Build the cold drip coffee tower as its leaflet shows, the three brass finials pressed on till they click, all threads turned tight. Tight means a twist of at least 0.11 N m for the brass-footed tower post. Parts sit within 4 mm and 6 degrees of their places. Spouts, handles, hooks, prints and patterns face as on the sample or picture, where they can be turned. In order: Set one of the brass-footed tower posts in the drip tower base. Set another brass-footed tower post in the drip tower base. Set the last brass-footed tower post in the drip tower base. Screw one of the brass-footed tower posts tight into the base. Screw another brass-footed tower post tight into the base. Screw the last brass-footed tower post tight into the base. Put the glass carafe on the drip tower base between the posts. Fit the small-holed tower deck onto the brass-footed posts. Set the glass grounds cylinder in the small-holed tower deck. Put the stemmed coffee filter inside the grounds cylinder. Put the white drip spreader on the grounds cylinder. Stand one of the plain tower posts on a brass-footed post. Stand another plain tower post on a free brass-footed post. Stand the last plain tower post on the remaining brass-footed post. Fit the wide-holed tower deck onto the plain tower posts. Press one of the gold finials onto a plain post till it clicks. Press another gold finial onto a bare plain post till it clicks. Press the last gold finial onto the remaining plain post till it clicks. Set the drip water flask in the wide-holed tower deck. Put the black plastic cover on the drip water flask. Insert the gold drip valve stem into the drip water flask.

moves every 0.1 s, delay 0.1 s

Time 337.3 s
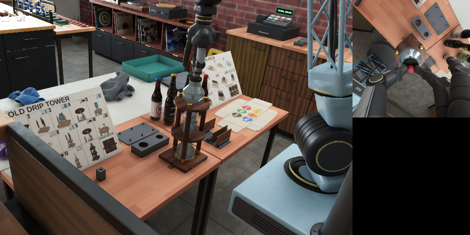C527 R527587522500600501491499600015t500478675i530596676m500517678r470595676e578471429

hold
Ri500510495m500502500r500510495
Rt500500501i500518490m500502500r500514493
R500499500t500499500i500519488m500504500r500519489
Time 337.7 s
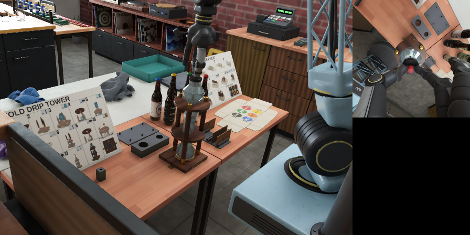C527 R527587522500600501491499600019t500477675i530607670m500519678r470605671e578471429

R500493500t500495500i500513491m500507500r500514491
R500485500t500492500i500508493m500509500r500512491
R501476500t500489500i500505496m500511500r500508493
R501472500t500489500i500505495m500511500
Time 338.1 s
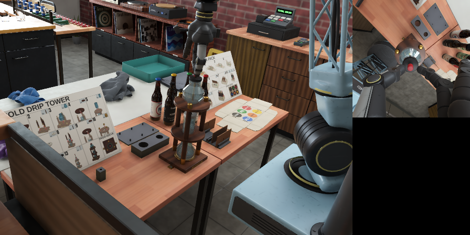C527 R527582522500600501491499600034t500470676i530621660m500528678r470621660e581470428

R500471500r500503497
R500471500
R500475499
R500480500i500501499
